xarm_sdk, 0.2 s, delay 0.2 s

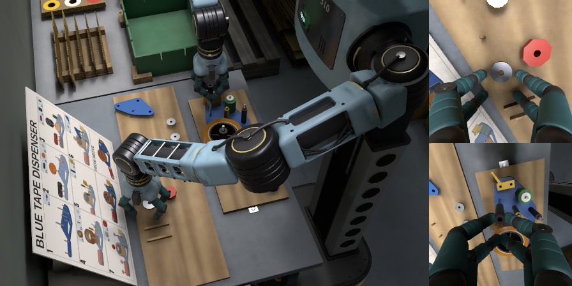R 313 -132 136, -1 0 -100, -99 17 1, 8, tips 19 -13 131, 19 12 131, -19 5 129, -19 -5 129. L 538 101 24, -1 -1 -100, -91 42 0, 40, tips 19 28 131, 19 -28 131, -19 -28 131, -19 28 131. Base. Camera 525 728 1063, -15 -59 -79, -97 26 -1
right.set_servo_cartesian([313.3, -131.8, 135.8, 179.7, 0.0, -99.8])
right.set_gripper_position(61)
right.move_thumb(18.5, -12.8, 130.5)
right.move_index(18.6, 11.5, 131.2)
right.move_middle(-18.6, 5.4, 129.4)
right.move_ring(-18.6, -5.3, 129.4)
left.set_servo_cartesian([537.9, 100.6, 24.1, 179.8, -0.4, -114.9])
left.set_gripper_position(302)
left.move_thumb(18.6, 28.3, 131.4)
left.move_index(18.6, -27.6, 130.8)
left.move_middle(-18.6, -27.7, 131.0)
left.move_ring(-18.6, 27.6, 131.1)
base.move(0.0, 0.0, 0.0)

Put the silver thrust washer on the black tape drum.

right.set_servo_cartesian([313.6, -131.3, 130.3, 179.7, -0.1, -99.9])
right.set_gripper_position(0)
right.move_thumb(18.5, 0.2, 124.7)
right.move_index(18.6, -7.5, 122.2)
right.move_middle(-18.6, -10.1, 120.5)
right.move_ring(-18.6, 10.2, 120.5)
left.set_servo_cartesian([538.2, 100.3, 22.9, 179.9, -0.4, -114.8])
left.set_gripper_position(247)
left.move_thumb(18.7, 22.3, 131.4)
left.move_index(18.6, -22.6, 130.8)
left.move_middle(-18.6, -22.7, 131.0)
left.move_ring(-18.6, 22.5, 131.1)
base.move(-0.2, 0.1, 0.0)
